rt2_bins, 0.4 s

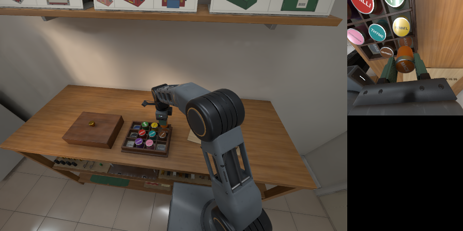R 468 289 1012, 0 0 -100, 100 0 0, 40. Base. Camera 18 176 1569, 66 8 -75, 13 -99 0

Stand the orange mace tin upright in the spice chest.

0 129 128 108 128 128 128 173 128 128 128
